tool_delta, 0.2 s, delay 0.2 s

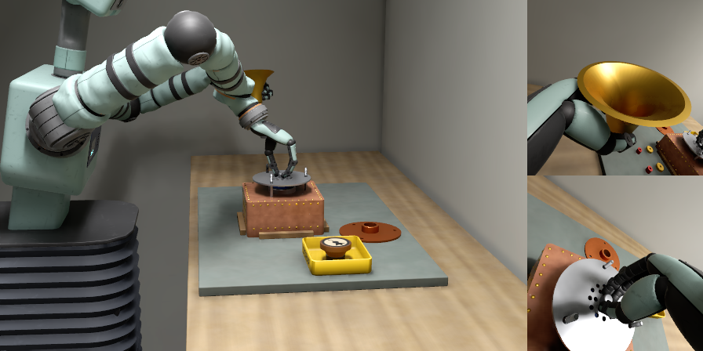R 34 388 1550, 3 100 -1, 91 -3 -42, 7, tips 13 29 104, 20 49 105, 6 49 105. L -23 285 1970, 9 31 -95, -100 0 -9, 28, tips 13 -19 104, 20 -59 105, 6 -60 105. Base. Camera 1363, 0 25 97, 100 1 0

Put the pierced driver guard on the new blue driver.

R500500515498500499493t501506498i499497499m500497499 L500500500500500500485t500487497i500506499m500507498
